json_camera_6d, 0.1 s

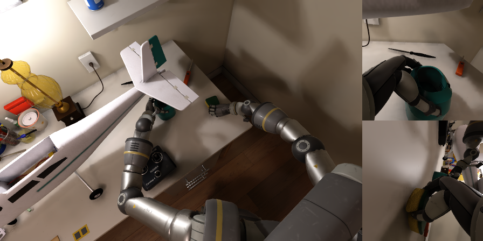R 186 -60 1055, -25 -30 92, -90 41 -11, 34, tips 13 16 104, 18 62 105, 3 62 105, -11 60 103, -23 59 92. L -103 -83 1027, 64 -17 75, 61 71 -36, 81, tips 14 15 100, 18 -90 104, 4 -93 104, -11 -87 102, -24 -85 87. Camera 974, -7 -40 -91
{"right": {"position": [0.186, -0.060, 1.055], "rotation": [0.350, 0.860, 0.371, -0.904, 0.414, -0.109], "gripper": 0.034, "thumb": [0.013, 0.016, 0.104], "index": [0.018, 0.062, 0.105], "middle": [0.003, 0.062, 0.105], "ring": [-0.011, 0.060, 0.103], "little": [-0.023, 0.059, 0.092]}, "left": {"position": [-0.103, -0.083, 1.027], "rotation": [0.468, -0.682, -0.561, 0.607, 0.710, -0.357], "gripper": 0.081, "thumb": [0.014, 0.015, 0.100], "index": [0.018, -0.090, 0.104], "middle": [0.004, -0.093, 0.104], "ring": [-0.011, -0.087, 0.102], "little": [-0.024, -0.085, 0.087]}}

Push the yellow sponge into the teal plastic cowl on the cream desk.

{"right": {"position": [0.185, -0.064, 1.047], "rotation": [0.348, 0.862, 0.369, -0.904, 0.413, -0.113], "gripper": 0.018, "thumb": [0.013, 0.028, 0.102], "index": [0.018, 0.055, 0.104], "middle": [0.003, 0.058, 0.104], "ring": [-0.011, 0.057, 0.102], "little": [-0.023, 0.058, 0.092]}, "left": {"position": [-0.101, -0.083, 1.023], "rotation": [0.469, -0.681, -0.563, 0.604, 0.712, -0.358], "gripper": 0.079, "thumb": [0.012, 0.008, 0.102], "index": [0.017, -0.086, 0.105], "middle": [0.004, -0.086, 0.105], "ring": [-0.011, -0.085, 0.103], "little": [-0.024, -0.086, 0.087]}}
